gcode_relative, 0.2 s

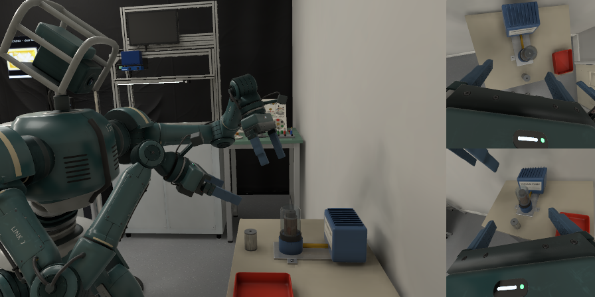R 459 77 192, 58 62 -52, 71 -70 -4, 110. L 521 243 242, 42 -9 -90, -7 -100 7, 110. Base. Camera 814 -641 457, -44 88 -20, 90 44 -4

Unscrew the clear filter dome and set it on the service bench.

T1 G91 G1 X1.8 Y9.8 Z-9.1 A-1.3 B0.3 C-2.7 S110.0
T2 G91 G1 X20.3 Y-15.8 Z-26.5 A2.3 B7.7 C-1.9 S110.0
